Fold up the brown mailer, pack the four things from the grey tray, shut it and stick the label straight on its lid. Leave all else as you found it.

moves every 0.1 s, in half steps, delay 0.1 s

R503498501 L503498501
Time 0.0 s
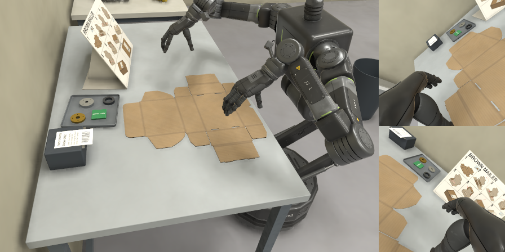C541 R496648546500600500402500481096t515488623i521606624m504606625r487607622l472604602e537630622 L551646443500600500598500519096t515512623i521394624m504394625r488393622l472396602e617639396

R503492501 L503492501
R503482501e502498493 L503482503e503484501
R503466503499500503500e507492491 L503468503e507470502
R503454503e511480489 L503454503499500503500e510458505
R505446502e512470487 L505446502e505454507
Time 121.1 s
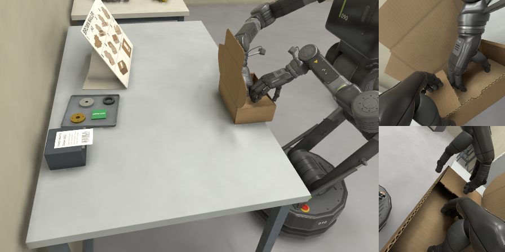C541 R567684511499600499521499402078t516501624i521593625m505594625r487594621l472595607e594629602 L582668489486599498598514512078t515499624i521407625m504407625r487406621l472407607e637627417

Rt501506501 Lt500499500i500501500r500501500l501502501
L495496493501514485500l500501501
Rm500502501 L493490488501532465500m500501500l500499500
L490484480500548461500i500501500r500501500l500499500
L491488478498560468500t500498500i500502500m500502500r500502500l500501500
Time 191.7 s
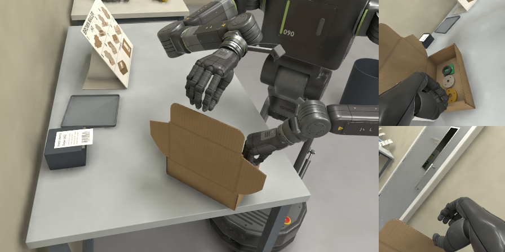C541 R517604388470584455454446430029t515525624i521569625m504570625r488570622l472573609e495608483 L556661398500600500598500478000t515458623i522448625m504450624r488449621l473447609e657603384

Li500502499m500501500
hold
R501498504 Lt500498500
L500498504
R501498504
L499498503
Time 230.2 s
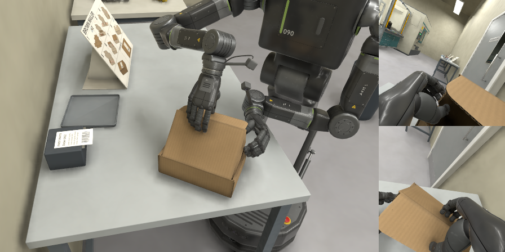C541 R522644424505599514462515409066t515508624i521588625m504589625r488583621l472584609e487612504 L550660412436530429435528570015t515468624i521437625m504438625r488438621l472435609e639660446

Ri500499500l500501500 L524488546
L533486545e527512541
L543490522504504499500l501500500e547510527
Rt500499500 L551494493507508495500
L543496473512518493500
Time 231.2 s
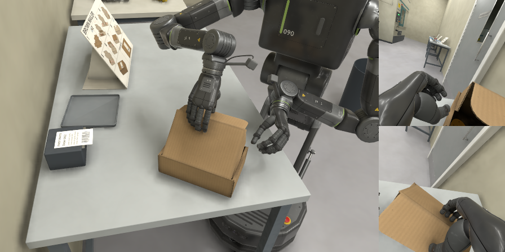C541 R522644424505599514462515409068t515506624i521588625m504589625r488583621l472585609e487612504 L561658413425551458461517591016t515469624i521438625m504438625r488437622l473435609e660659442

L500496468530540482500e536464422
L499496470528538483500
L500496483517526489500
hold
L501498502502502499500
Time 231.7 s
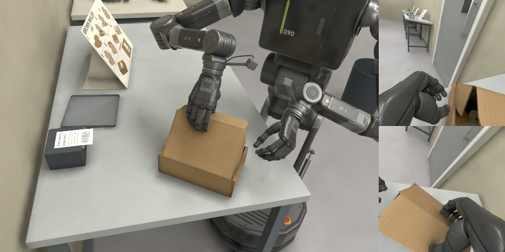C541 R522644424505599514462515409068t515506624i521588625m504589625r488583621l472585609e487612504 L561658408425566492491501600016t515469624i521438625m504438625r488437622l473435609e668651425

hold
hold
L485508484
L469518471
L461524472
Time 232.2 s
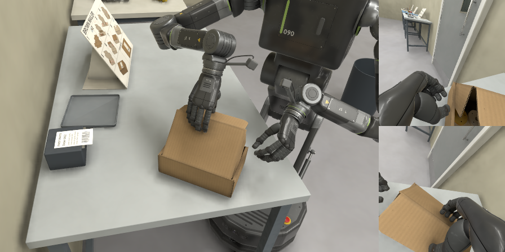C541 R522644424505599514462515409068t515506624i521588625m504589625r488583621l472585609e487612504 L559659407425566492490501600016t515469624i521438625m504438625r488437622l473435609e668651425

L463524482
L473524491e478502498
L482524498
L492526501
L497524503
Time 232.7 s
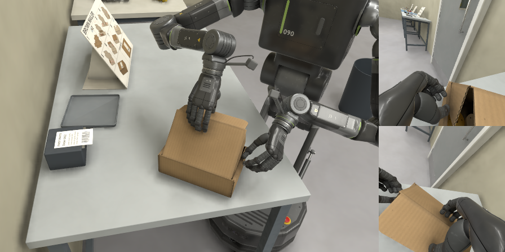C541 R522644424505599514462515409068t515506624i521588625m504589625r488583621l472585609e487612504 L552665403425566492490501600015t515468624i521438625m504438625r488437622l473435609e662652424

L501520502
Lt495503501
L497514499t493504501
Lt492504501
Lt490505501
Lt489505501
R499502498496500501500i500499500 Lt488506501
R499506498488500502500t500499500i499500500r500503500l500503500 Lt487506501
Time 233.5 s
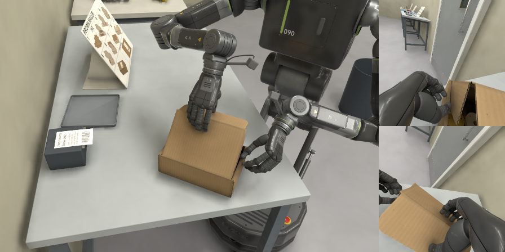C541 R523644424505599514462515409068t515506624i521588625m504589625r488583621l472585609e487612504 L552666404424565493491500600014t520467624i521438625m504438625r488437622l473435609e662653425

R499510498479502506500t500500501m500499500r500505500l501502501 Lt487506501
R497512499473500508500t500501500l501504500 Lt486506501
R498512501474500510500t500503500i500498500r500501500l500501500 L498516501t485507501
R498510501474500510500t500511500i500494501m500498500
R499510498471500509500t500508500i500495500r500495500l500495500 Lt484508500
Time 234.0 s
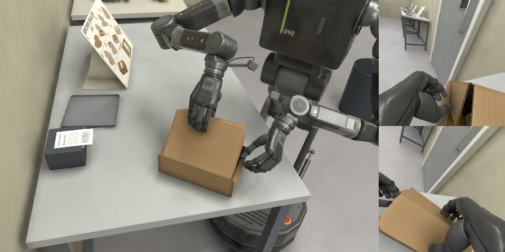C541 R522646424499600498461497408067t515506624i520588625m504588625r488588621l473589609e486615510 L552666403424565493491500600014t518467624i521438625m504438625r488437622l473435609e662653425

R497510497471500509500t500508500i500495500m500498500r500494500l500494500 Lt484509500
R497514497469500510500i500495500m500497500r500494500l500495500 Lt484509500
R497516497464500512500t500506500m500497500r500496500l500497500e507522546 Lt483509499
R497516497462498513500t500506500i500496500m500497500r500497500l500497500 Lt483510499
R497516497461498511500t500506500i500496500m500497500r500496500l500497500
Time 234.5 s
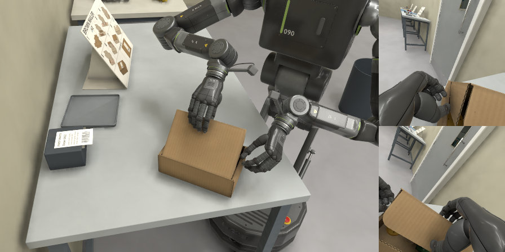C541 R522648423490595472463470412055t515513624i521581625m504585625r488580621l472582609e487620521 L551666403424564492491501600014t517467624i521438625m504438625r488437622l473435609e662653425

R497518497461498511500i500495500m500497500l500497500 Lt482510500
R497522499461498511500t500505499i500495499m500496499r500496500l500497500 Lt482510500
R498520501469498510500t500505499i500495499m500496499r500496500l500496500 Lt482511500
R500514500483498505500t500505500m500496500r500496500 Lt482511500
Rt500504500r500499500l500498500 Lt481511500
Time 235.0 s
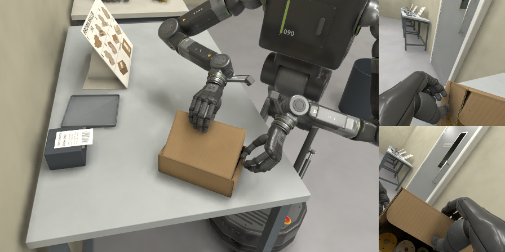C541 R522652423483581444468441425044t515519624i521576625m504579625r488576622l472577609e492627533 L551665403424564492490501600015t517467624i521438625m504438625r488437622l473435609e662653425

R498504494m500499500r500499500 Lt481512500
hold
hold
R499514503494500502500 L501524502t481512499
R501526508490500502500 L501526502
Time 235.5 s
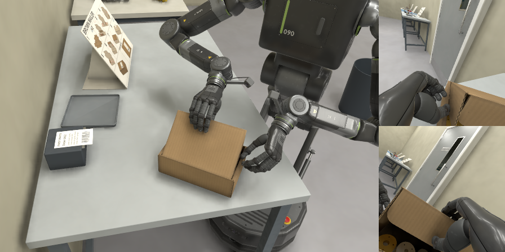C541 R522652423483579441469439427042t515520624i520576625m504577625r488576622l472575609e492627534 L551665403424564492490501600015t516468624i521438625m504438625r488437622l473435609e662653425

R502532512492500501500t501505499i500495500m500498500l500498500 Lt480512499
R502530510
R501530508l500498500 Lt480513499
R501528508506502498500r500498499e502500506 L504522500
R500520504515502494500e493492492 L512506498
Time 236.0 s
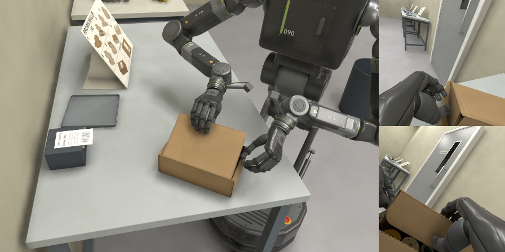C541 R523657426482576437470435430041t515521624i521575625m504577625r488576622l472573609e495630539 L551665403424564492490501600015t516468624i521438625m504438625r488437622l473435609e662653425

R498510501523502493500e486484480 L523486493t480513500
R497504499529502491500r500499500 L540462487
R500500500529502493500r500500501 L545448483t495503500
R502500499529502493500 L533458485t513492501e524482478
R502502499531502490500 Lt516489500
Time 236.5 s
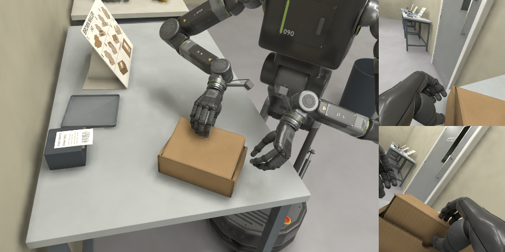C541 R523660428486586452466450420041t516520624i521574625m504577625r488575621l472573609e492627535 L558659401425566492490500600028t498480624i521438625m504438625r488437622l473435609e667650422

R500504500532502490500 Lt513491500
R501506502534502489500i500496500m500496500r500499500l500499500
R501508504536502488500
R503508503536502488500t500504500m500497500r500499500l500498500
R503508503535500491500t500505500i500496500m500497500r500498500l500501500
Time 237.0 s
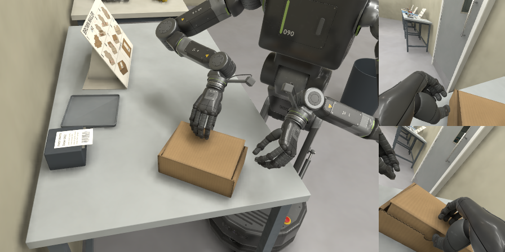C541 R524662429493597477461476411035t516524623i521572625m504576625r488574622l472572609e489624526 L559657400425566492490501600017t515469624i521438625m504438625r488437622l473435609e668649421

R503508503533500491500t500506499i500496499m500496499l500501500
R503508501532500490500t500506499i500494499m500496499
R503510501531500490500t500506499i500494499m500496500r500498499e497486458
R503512501527500492500t499493502i500502501m500499501r500498500
R501508502517500495500
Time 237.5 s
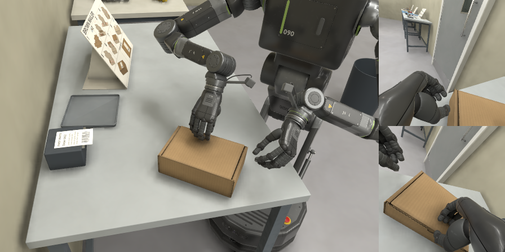C541 R525664430502600505460506408022t516532622i521566625m504571624r488572622l472573609e489621516 L559657400425566492490501600016t515469624i521438625m504438625r488437622l473435609e668649421

Ri501505501
R500500500i501505501
hold
R500500500502500499500
R501506502506500498500 L502498499
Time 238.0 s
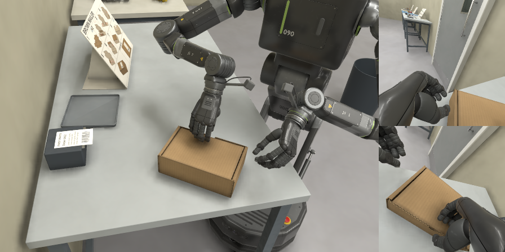C541 R525665431504599513461514409031t515524625i521569625m504570625r488570622l472573609e489620513 L559657400425566492490501600016t515469624i521438625m504438625r488437622l473435609e668649421

R503510501507500497500i500504500
hold
R501506504504500500500t500497500i500508501m500503500r500503500l500503500
R501498504t500496500i500510501m500505500r500505500l500504500
R501486502i500511501m500505500
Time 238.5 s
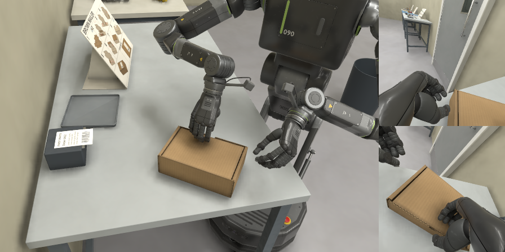C541 R525665431505599516461517410033t515523625i521570625m504571625r488571622l472573609e489620512 L559657400425566492490501600016t515469624i521438625m504438625r488437622l473435609e668649420

R500468500i500510501m500502500
R491456499497504503500t500503500i500497500m500495500r500496500l500496500
R464460501488518513500t500504500i500495500m500495500
R434468502478532526500i500495500m500496500
R420476503473538530500t500501500i500497500m500499500
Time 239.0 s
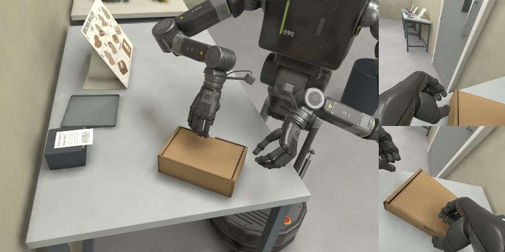C541 R522658431502599514456513411037t515522625i521576626m504571625r488572622l472573609e487618512 L559657400425566492490501600016t515469624i521438625m504438625r488437622l473435609e668649420

R417482502472540532500t500506499i500496499m500498500
R417488502472540532500t500500499i500496500m500499500
R421494501474540532500t500499500i500497500e501506513
R421498501474540532500m500501500e503508507
R420500499472540532500e508514503
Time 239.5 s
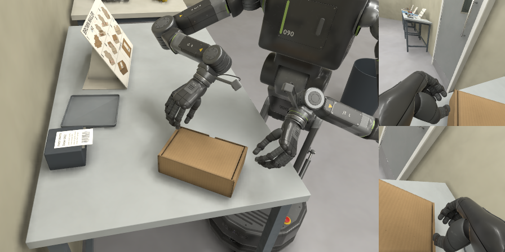C541 R501654431477597494430479432030t515525624i521571626m504569625r488571622l472572609e487618518 L559657400425566492490501600016t515469624i521438625m504438625r488437622l473435609e668649420

R420502499472540532500e510518498
R418502500474540532500
R416502500476538531500
R413498497478532526500
R404494497486522518500
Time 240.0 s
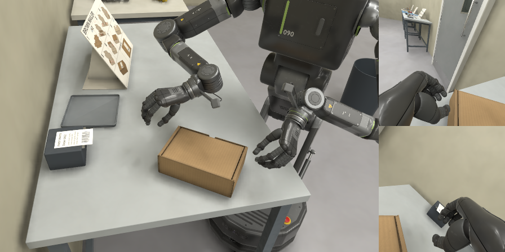C541 R479654431448584485422447467032t515523624i521570626m504570625r488571622l472572609e489622517 L559657400425566492490501600016t515469624i521438625m504438625r488437622l473435609e668649420

R396490498492514512500e488482509
R388488499494508507500e484472513
R388486499495504504500
R385484497497502503500
R399486499499502503500
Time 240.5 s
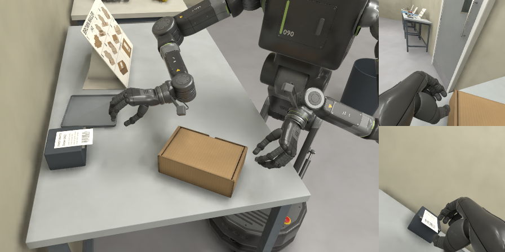C541 R452652430438577486425437481032t515523624i521570626m504570625r488571622l472572609e487619519 L559657400425566492490501600016t515469624i521438625m504438625r488437622l473435609e668649420

R440490500
R480494499
hold
hold
R509528501497500514500
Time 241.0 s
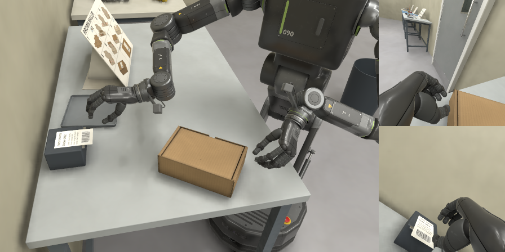C541 R438651430437577486425436483032t515523624i521570626m504570625r488571622l472572609e486616519 L559657400425566492490501600016t515469624i521438625m504438625r488437622l473435609e668649420

R513556501493502526500e520534486
R511572500494502528500
R499560496494500524500
R488550496496500517500
R479538495497500514500
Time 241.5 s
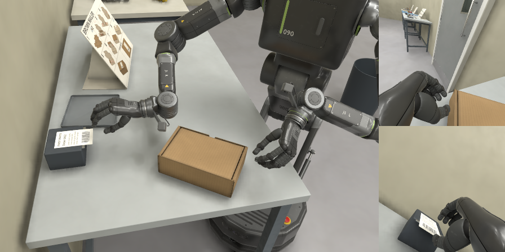C541 R438662429425565484437424486032t515523624i521570626m504570625r488571622l472572609e490623516 L559657400425566492490501600016t515469624i521438625m504438625r488437622l473435609e668649421

R474524495497500514500
R472516494498500516500
R472510494496500517500
R476506494495500515500
R486500497497500510500
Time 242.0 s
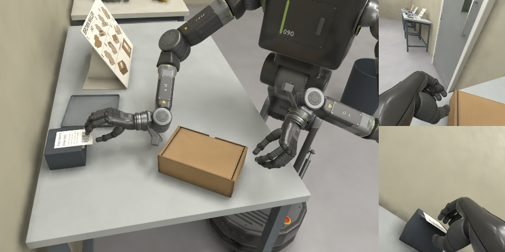C541 R431668428418554482448416488032t515523624i521570626m504570625r488571622l472572609e494628509 L559657400425566492490501600016t515469624i521438625m504438625r488437622l473435609e668649421

hold
hold
Rt500503500i500496500m500497500r500497500l500497500
Rt500505500i500494500m500495500r500495500l500495500
Rt500505500i500494500m500495500r500495500l500495500
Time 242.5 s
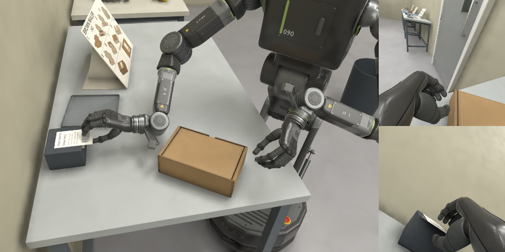C541 R429669427415550481451413489031t515524624i521569626m504570625r488570622l472572609e495629507 L559657400425566492490501600016t515469624i521438625m504438625r488437622l473435609e668649421

Rt500505500i500494500m500495500r500494500l501494500
Rt500504500i500494500m500495500r500495500l501494500
Rt500504500i500494500m500495500r500494500l500494500
Rt500504500i500494500m500495500r500494500l500494500
Rt500505500i500494500m500495500r500494500l500494500
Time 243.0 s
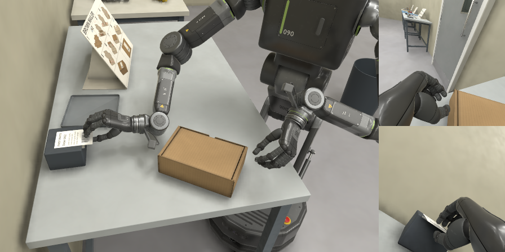C541 R429669427415550481451413489014t515531624i521559626m504561625r488561622l473562609e495629507 L559657400425566492490501600016t515469624i521438625m504438625r488437622l473435609e668649421

Rt500505500i500493500m500495500r500494500l500494500
Rt500505500m500495500r500494500l500494500
Rt500505500i500498499m500495500
Rt500503499i500495498m500499499r500495499l500496500
Rt501509496i499492497m500499498r500495500l500496500
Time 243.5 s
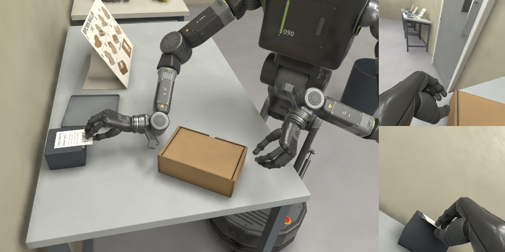C541 R429668427415550481451413489002t515536625i521553626m504554626r488552622l472553610e495629507 L559657400425566492490501600016t515469624i521438625m504438625r488437622l473435609e668649421

Rt502516494i499490497m500498498r500496500
Rt502519493m500497499r500498499
R509494501i499490496r500496498
R514486503i499488495r501495498
R523472504t501515495m500497499r501495498
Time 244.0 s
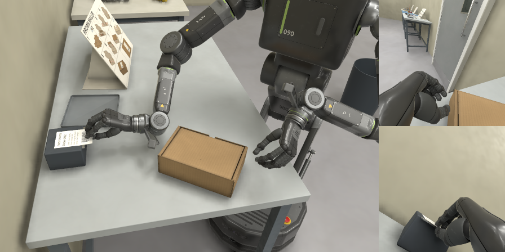C541 R429668427415550482452413489000t515540624i521552626m504552624r487550622l472549610e495628507 L559657400425566492490501600016t515469624i521438625m504438625r488437622l473435609e668649421

R533458507
R534442506e478478526
R534434504i498490496m501496497e477474524
R543432500500498500500e481476522
R551440499
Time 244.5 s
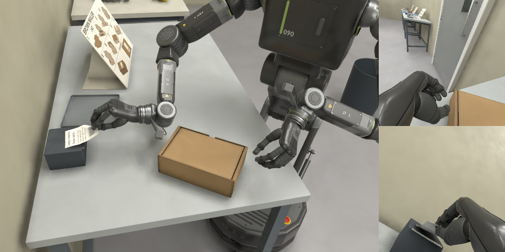C541 R436657428415550481451413489000t515540624i522550625m504553625r488546621l472549610e491625513 L559657400425566492490501600016t515469624i521438625m504438625r488437622l473435609e668649420

R540460497
hold
hold
R500498500
hold
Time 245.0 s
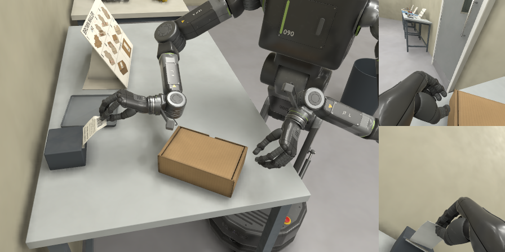C541 R443649428416550481451414489000t515541624i521550626m505553624r488546621l472549610e489622516 L559657400425566492490501600016t515469624i521438625m504438625r488437622l473435609e668649421

R519492499499494503500
R551484497497484503500
R578482497497472503500
R590484499496464506500
R590492499496460506500e493490537
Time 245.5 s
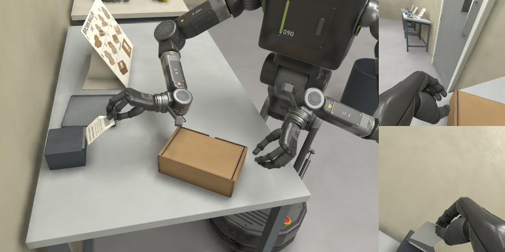C541 R451647427417549472454413485000t515541624i521550626m505553624r488546621l472549610e489622519 L559657400425566492491501600016t515469624i521438625m504438625r488437622l473435609e668649421

R589494497494460507500t503513495i499490496m500495498e493490533
R588494496494460507500e494490528
R588496496494460507500
R588496496496460506500 L492496501499506496500t500495500i500504500m500505500r500506500l500504500
R590498495496462506500 L477492501493516488500
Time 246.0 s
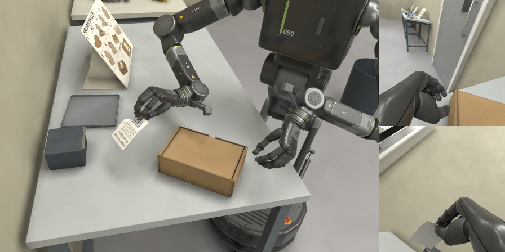C541 R474645426429542443465409475000t515540624i521550626m505552624r488546621l472549610e487620527 L559657400425566492490501600016t515469624i521438625m504438625r488437622l473435609e668649421

R592502494496466506500 L464492501488524481500t500495500i500504500m500505500r500506500l500504500
R596508493495470504500e507512495 L459492499486526480500t500495500i500505500m500505500r500506500l500504500
R598512492495472504500e508516486 L458492501486526480500t500495500m500505500r500506500l500504500
R598512492497474503500 L458490501486528480500t500495500i500505500m501505500l500504500
R598514494497476503500 L458490501485528478500t500495500i500505500m501504500l500504500
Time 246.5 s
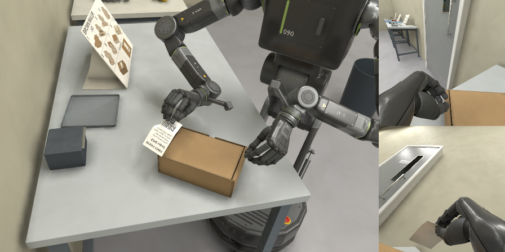C541 R498646424447537424477407471000t515540624i521550626m505552624r488546621l472549610e489622528 L551656401434576499509510599002t515462625i521444625m503446625r488447622l473441609e660646414

R590514495497478503500 L458490501486528480500t500497499i500501500m500501500l500505500
R573522500497482503500 L460490503486528480500t501491497i499504498m500502499e458468465
R549528505499488503500m500494497 L460490503486530480500t501485494i499508497m500504498
R530532512 L458490503485528478500i499508497
R517534515 L458492501485528478500t501496499i500503499m500501500
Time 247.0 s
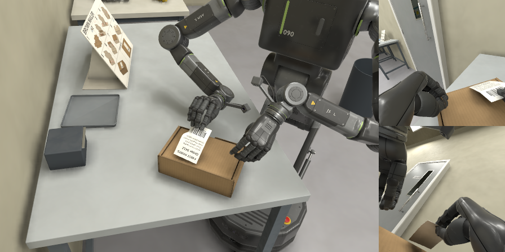C541 R518651423459534415485406469000t515540624i521550626m505552624r488546621l472549610e493629525 L541654401450586503536518592000t515456624i521447625m504449625r488449622l472447609e649639405

R511532517e508510499 L457492504485528478500t501498500
R508530516 L458492503486528480500t501497499
R507522512 L459490505486528480500
L458490503486528480500
L458492503486528480500
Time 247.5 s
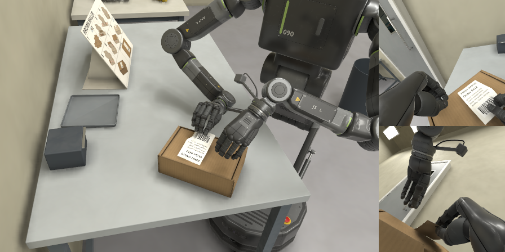C541 R521659426460534415485406469000t515540624i521550626m504552624r488546621l472549610e495632526 L530653402468595501560520577000t515457624i521447626m504449625r488449622l472447609e636631400

L458492503486526480500t500497499i500502499
L469492503488520485500
R503498501
L498498501499504498500
Li499503499
